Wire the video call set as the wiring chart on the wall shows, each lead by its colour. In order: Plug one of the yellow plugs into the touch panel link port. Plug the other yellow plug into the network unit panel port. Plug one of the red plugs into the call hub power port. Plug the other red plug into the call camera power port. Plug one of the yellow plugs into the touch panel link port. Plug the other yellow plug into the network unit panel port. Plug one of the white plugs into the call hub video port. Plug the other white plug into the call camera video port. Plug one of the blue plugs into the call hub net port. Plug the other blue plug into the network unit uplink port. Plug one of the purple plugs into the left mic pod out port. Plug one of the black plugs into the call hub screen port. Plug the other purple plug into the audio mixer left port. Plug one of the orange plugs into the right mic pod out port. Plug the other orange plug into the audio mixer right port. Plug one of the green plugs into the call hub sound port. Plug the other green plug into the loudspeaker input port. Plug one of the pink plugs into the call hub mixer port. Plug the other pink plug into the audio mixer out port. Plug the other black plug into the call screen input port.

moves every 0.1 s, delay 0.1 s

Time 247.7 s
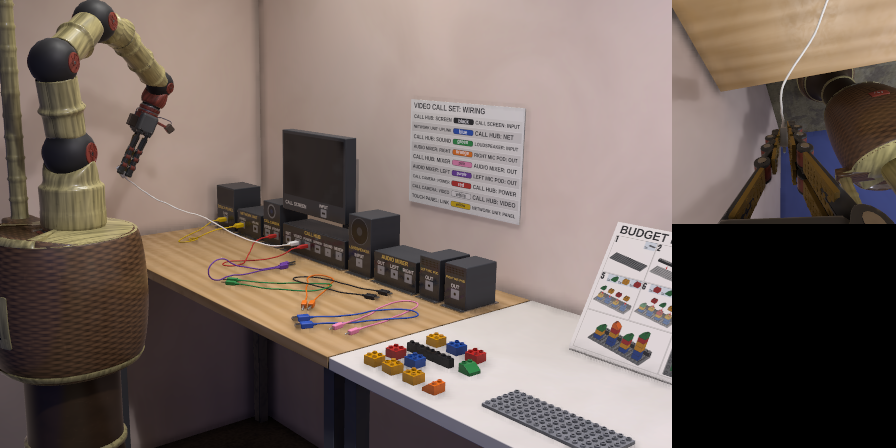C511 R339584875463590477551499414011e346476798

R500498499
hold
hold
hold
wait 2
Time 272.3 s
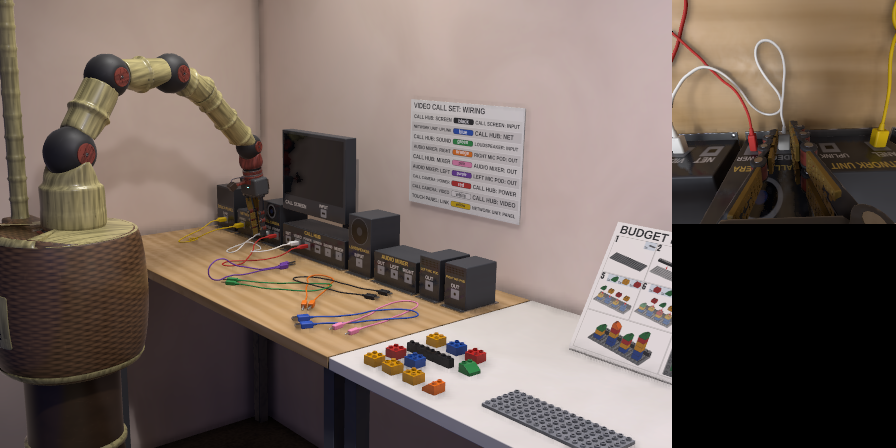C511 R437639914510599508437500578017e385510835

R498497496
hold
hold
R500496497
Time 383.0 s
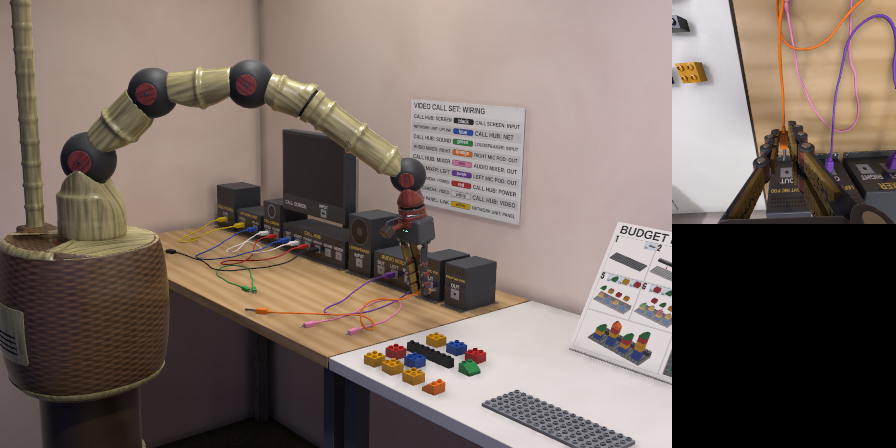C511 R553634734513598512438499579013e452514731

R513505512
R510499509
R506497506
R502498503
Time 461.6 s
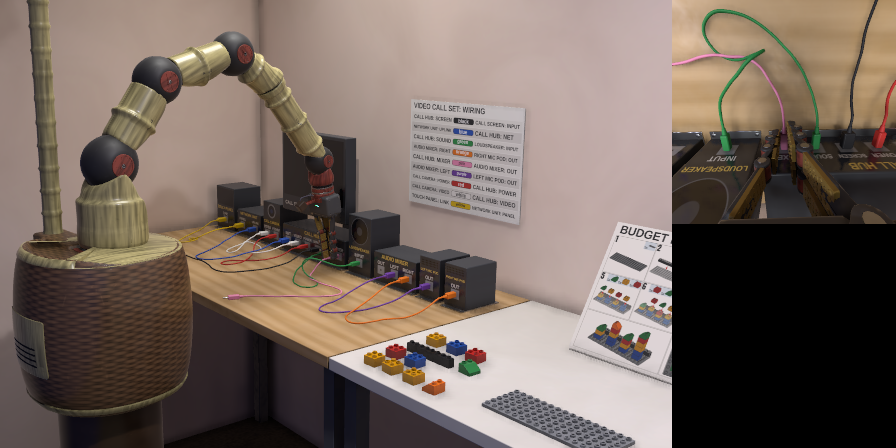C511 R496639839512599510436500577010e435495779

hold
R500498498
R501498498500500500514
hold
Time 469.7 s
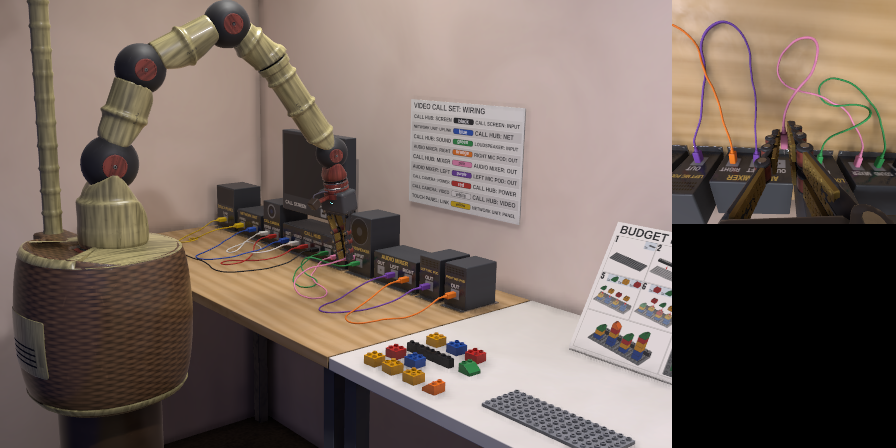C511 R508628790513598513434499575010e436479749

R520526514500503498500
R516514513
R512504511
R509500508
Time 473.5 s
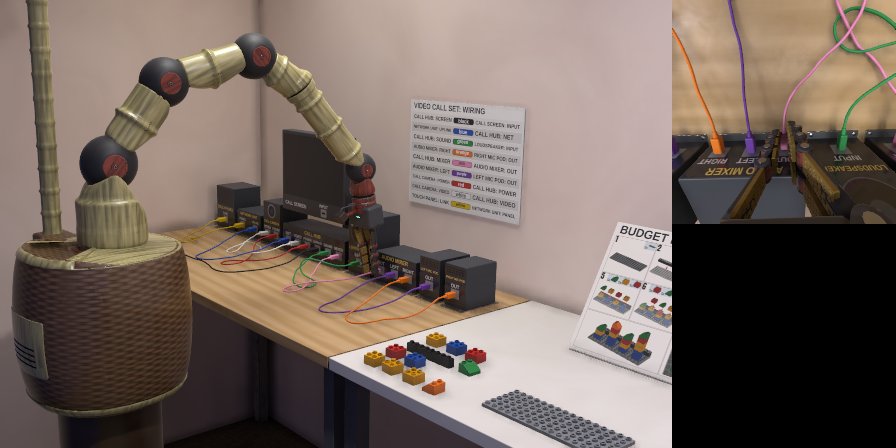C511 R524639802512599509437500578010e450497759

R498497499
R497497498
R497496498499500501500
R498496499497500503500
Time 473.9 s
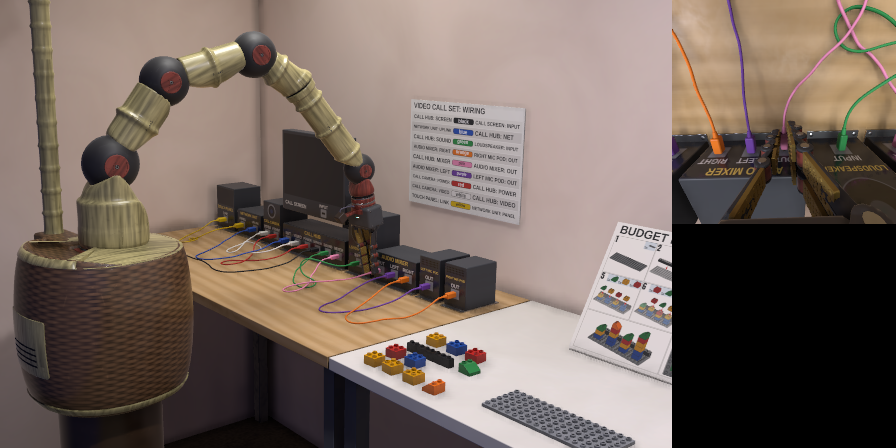C511 R524639802513599510437500578010e450496759

R498496499
hold
hold
R501497501
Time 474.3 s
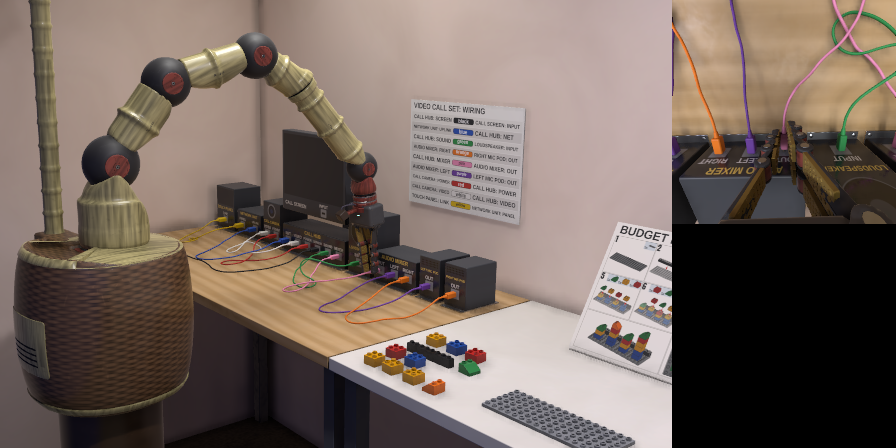C511 R524638802510599507437501578010e450496760

R504497503
R507497506
R509497507
R509498507501500499500
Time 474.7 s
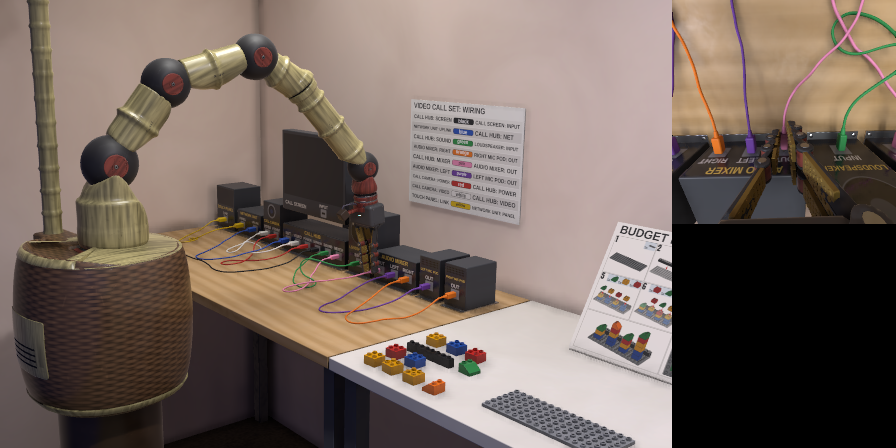C511 R524638802509599507437500578010e451498760

R507498505
R501497501
R497497498
R496497497
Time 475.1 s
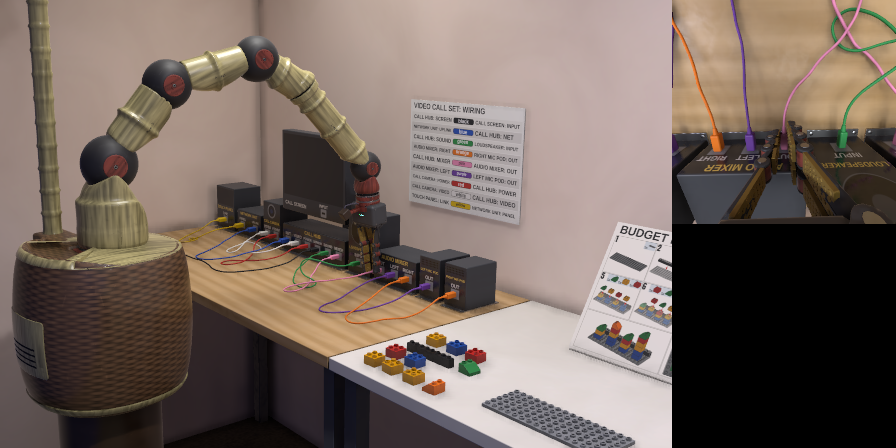C511 R525638803508599507437500578010e452498761

hold
hold
R498497499
R499497499500500500514
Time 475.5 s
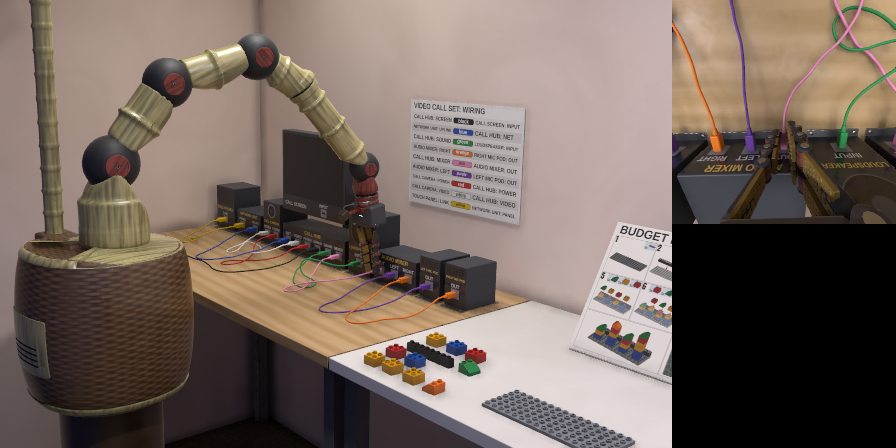C511 R525638803510599507437500578010e451497760

hold
hold
hold
hold
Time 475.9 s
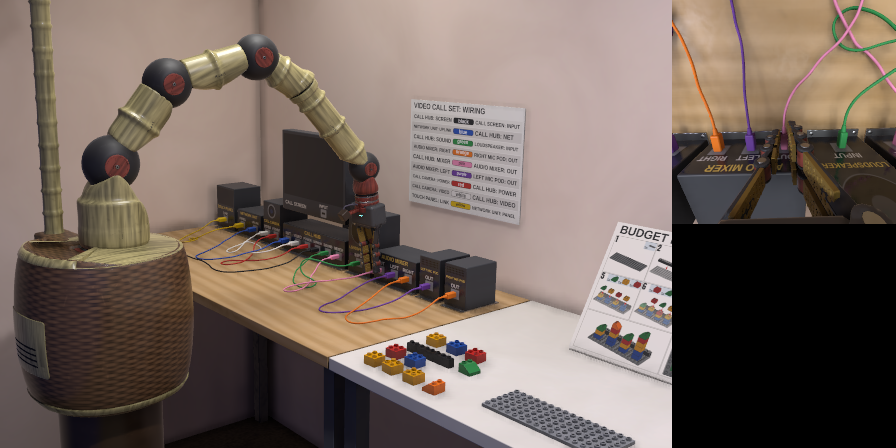C511 R525638802509599507437500578013e451497760

hold
R498496500
R495484498
R491469496
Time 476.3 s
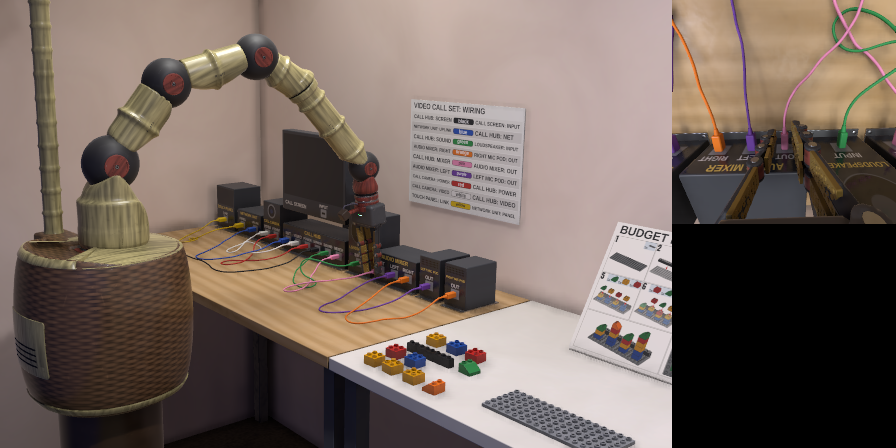C511 R525638802509599507437500578025e451497760

R484455499500497500500
R475451506500493500500
R463462518500488500500
R451478527500483500503
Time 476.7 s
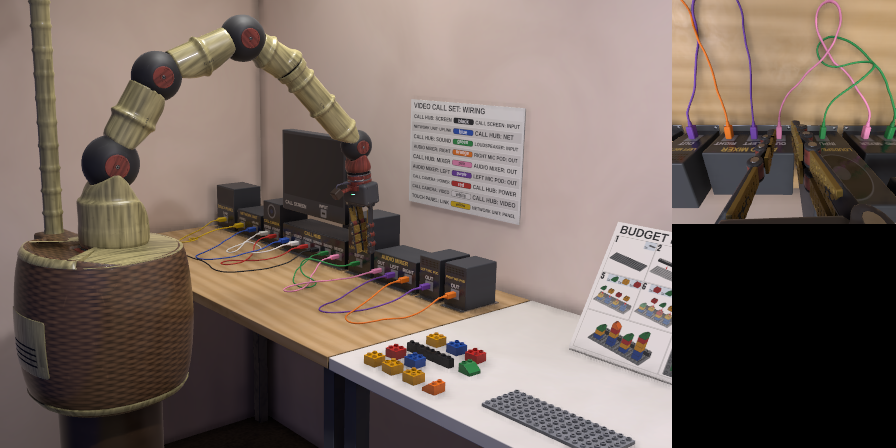C511 R518621802510599508433500575025e442484757

R444491532500479500500
R441496533500478500500
R441499533500478500500
R441499532501479501504
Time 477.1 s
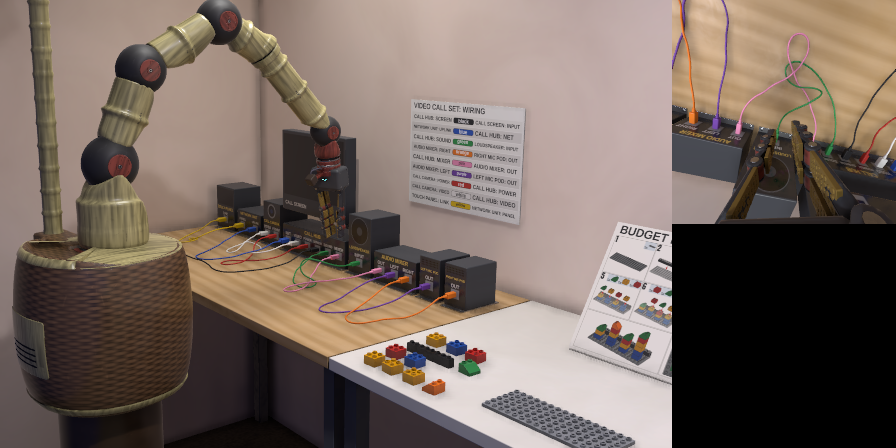C511 R496616815508599511415501552025e428476760

R441499532501479501500
R441499532501478501500
R442499533501478501500
R442499532501478501500
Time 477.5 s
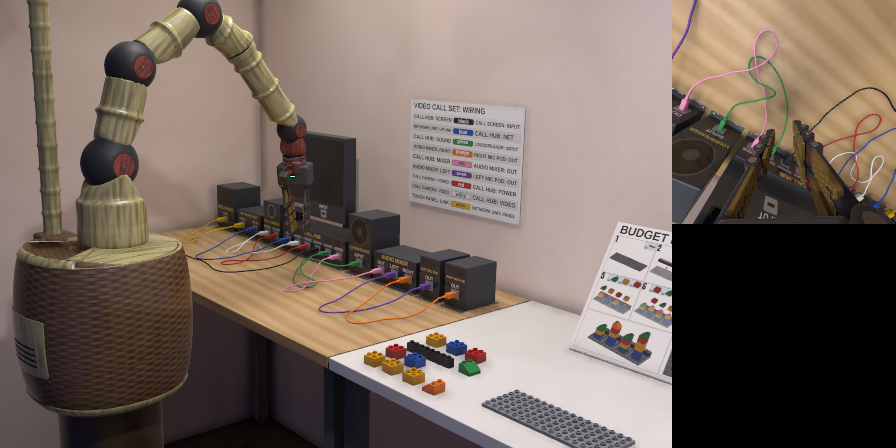C511 R470615829505599514403501523029e416473765

R442499532502478501500
R441499532502478501503
R442498532501478501500
R442498533501478502500
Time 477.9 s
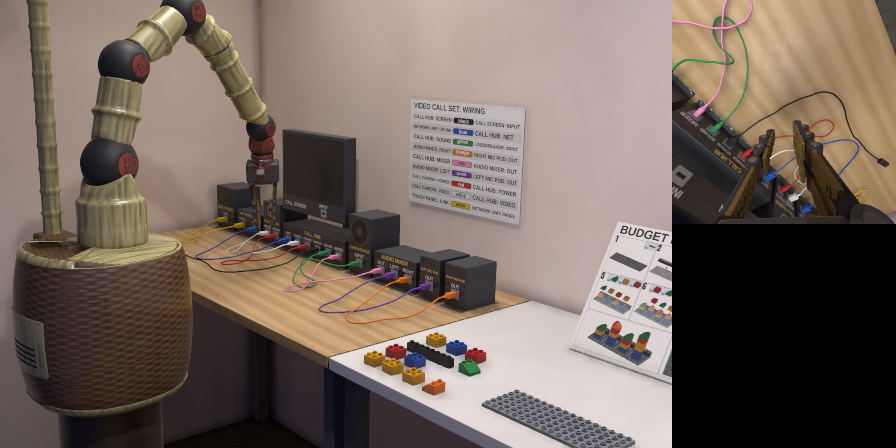C511 R445616843500599515400501490029e406472770

R442499533502478502500
R442499532502478501503
R441499532501478501500
R441498533501478502500
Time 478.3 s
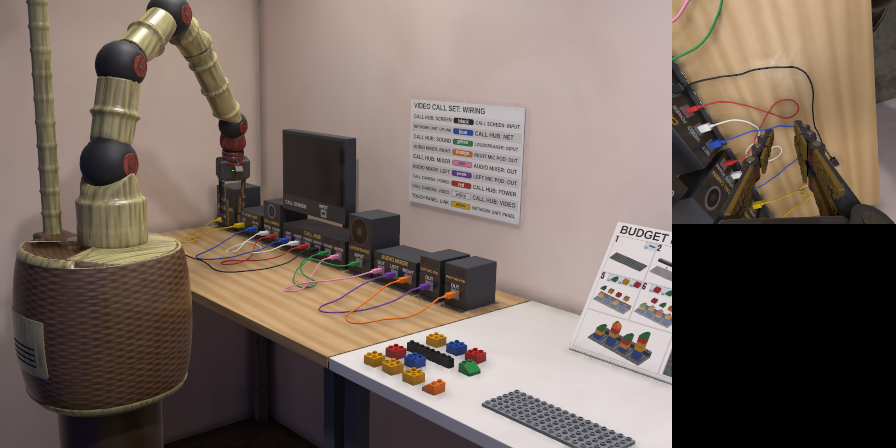C511 R420615857494599515409501459033e396473777

R442499533501479502500
R443500532501479502500
R444509531502479501500
R447520529502480501500
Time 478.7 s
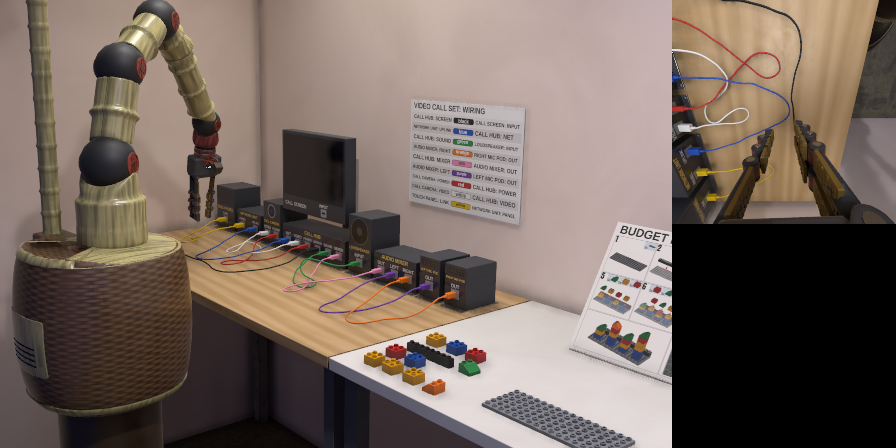C511 R395616871488599513426500432033e387477785

R458532523501484502500
R470538517501489502500
R480534510501493501500
R487523505501495501500
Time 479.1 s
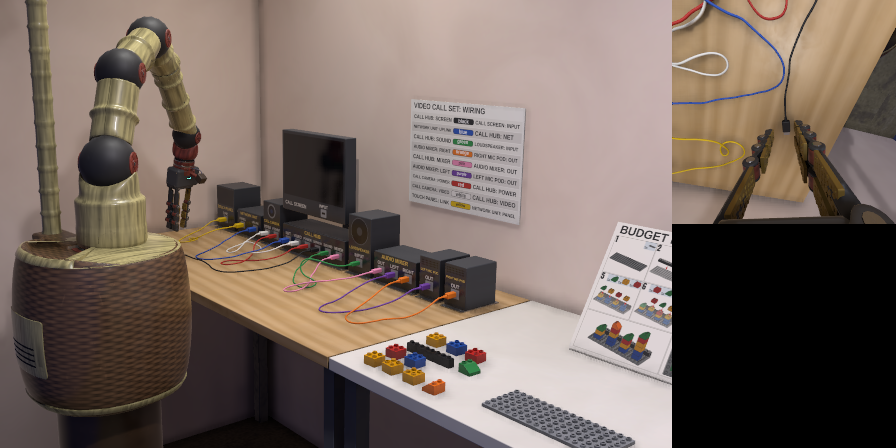C511 R376628882485598510444500417033e380488798

R493511502
R498504499
R500500499501500500500
hold
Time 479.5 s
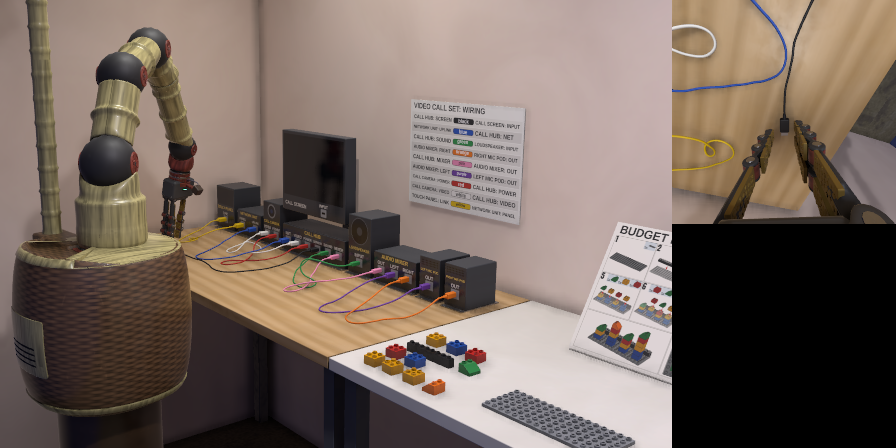C511 R372635883483598509448500414033e379493802

hold
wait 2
R501498498
hold
hold
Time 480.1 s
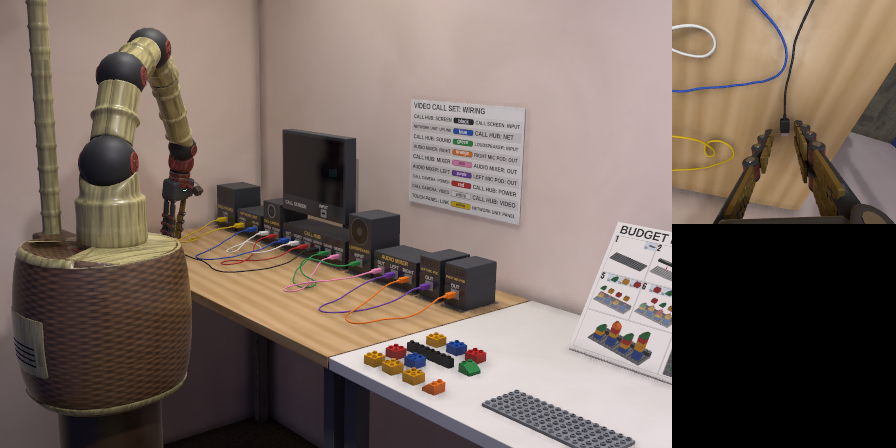C511 R373636883484598510448500414033e379493802

hold
R500512498500502500495
R499525497500503500500
R499527496500502500500
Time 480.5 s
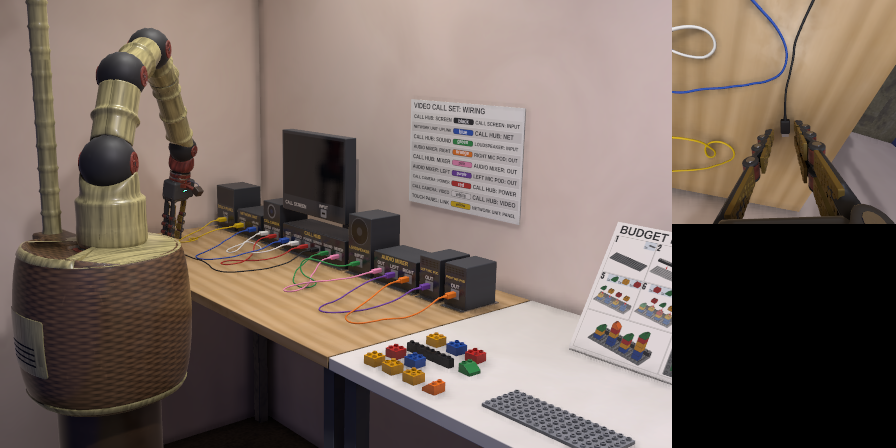C511 R373637883484598510447500415032e379494802

R500518498
R500508497
hold
hold
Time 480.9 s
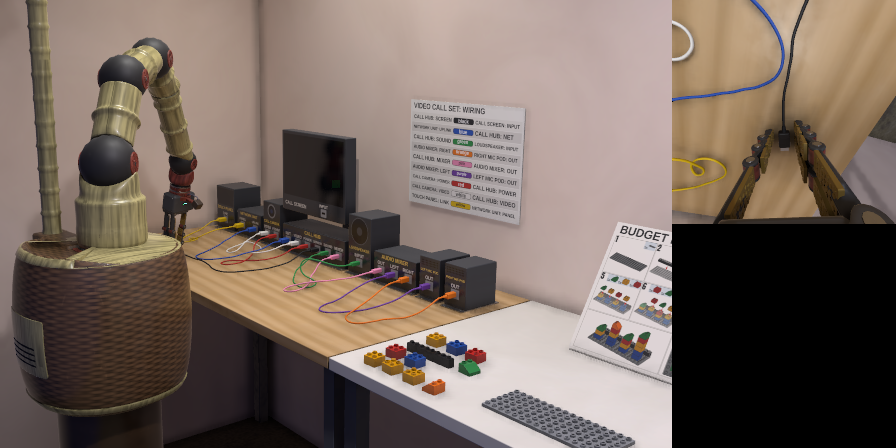C511 R373646883484598510446500416033e379499805

hold
R500501499501500500469
R501501500
hold
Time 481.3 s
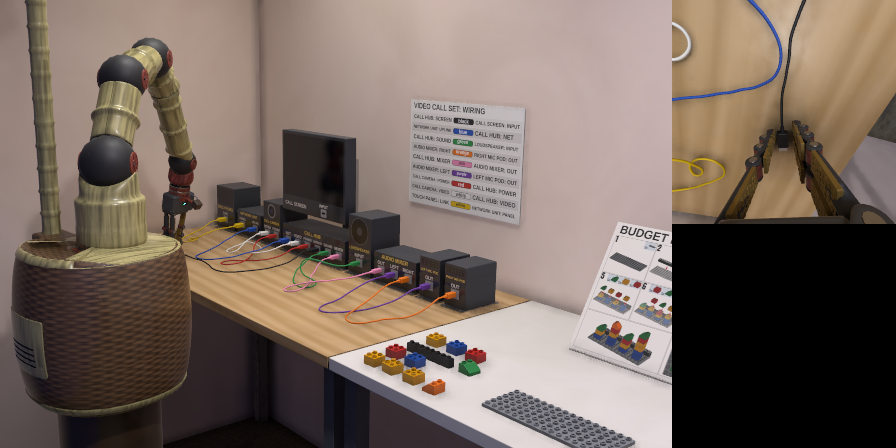C511 R372646882484598510445499416026e379500805

R501501499
hold
hold
hold
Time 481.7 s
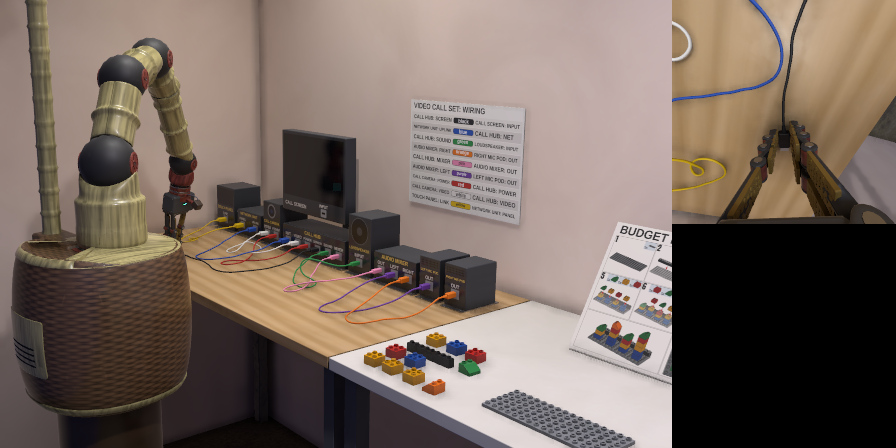C511 R372646883483598510445500416018e379500805

R501498499
R501485499
R502469498500501499500
R509453495500507500500
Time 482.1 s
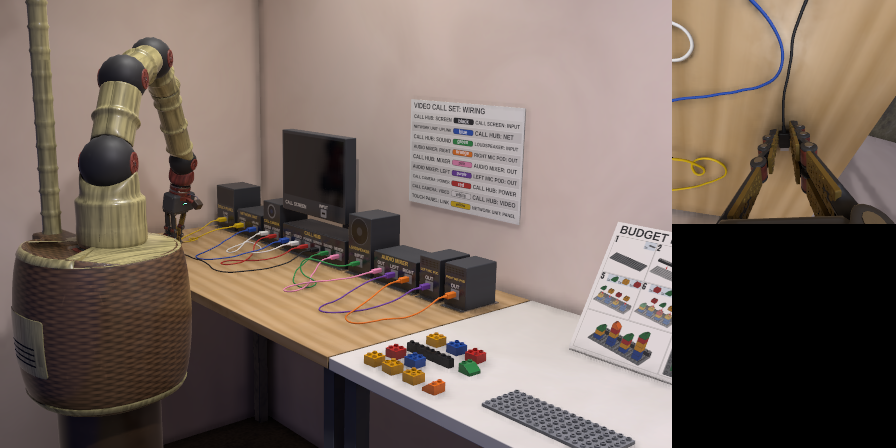C511 R373645883484598511445500416018e379498804

R517447492500513500500
R525444491499519500500
R530443491499523500500
R532442490499524501500
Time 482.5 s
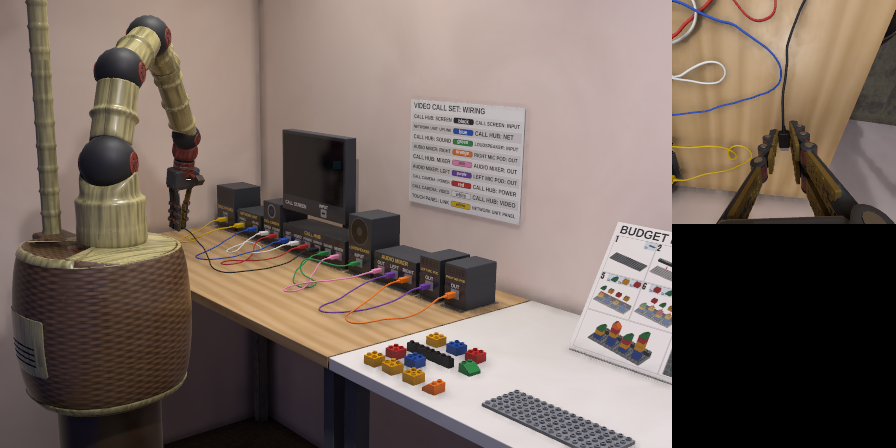C511 R380623881486598514431501427018e381484794

R533443489499525501500
R535445485499526500500
R537450479499527500500
R541458472499528500500
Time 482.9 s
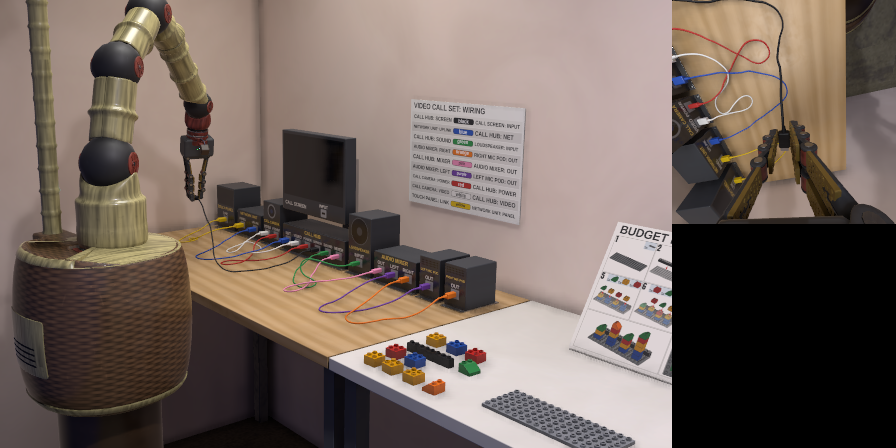C511 R394600876491598518409500458018e385470779

R544467464499528500500
R545479457499528500500
R545488453499527499500
R546496453499526499500
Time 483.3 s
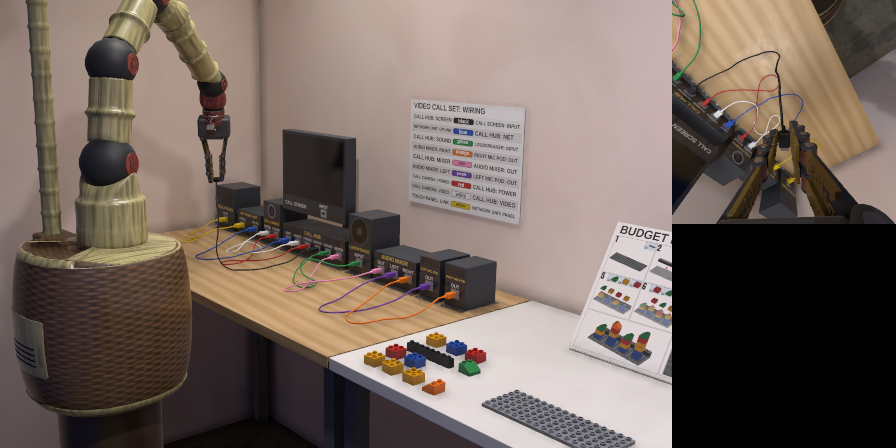C511 R413586862499598520400499498018e387461763

R548501456499526500500
R553507463499527500500
R557512472499528499500
R560517484499527499500
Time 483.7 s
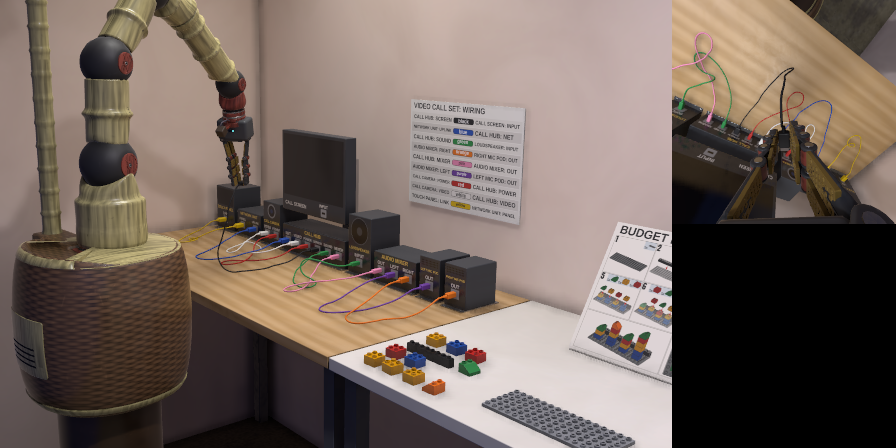C511 R434586845506598519407499537018e391458754

R561520494499526499500
R559523500499524499500
R555525504500521499500
R543530508501514499500
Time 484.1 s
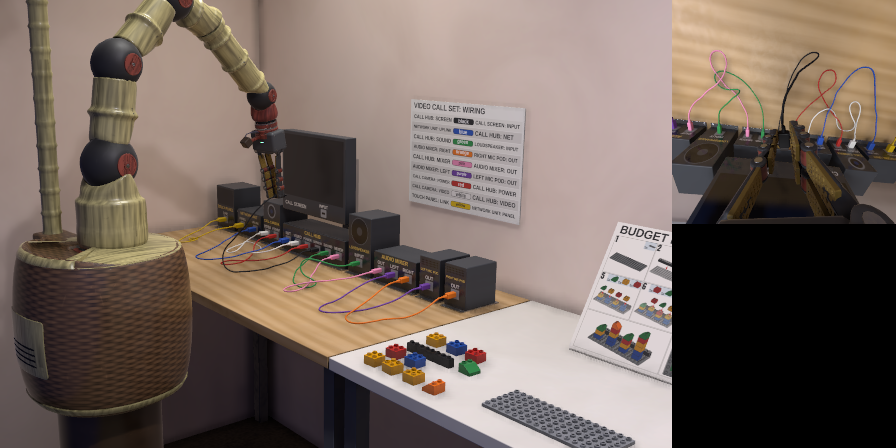C511 R460595842512598514428499569018e403465762

R532532510501507499500
R523525511
R517515511500501499500
R513506509
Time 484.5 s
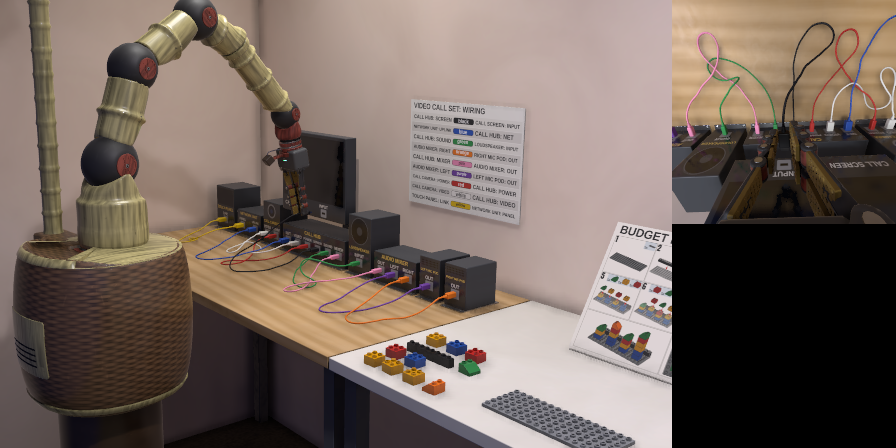C511 R475608847514598512438499578018e415475772

R511501507
R507498504
R503498501
Re504500505
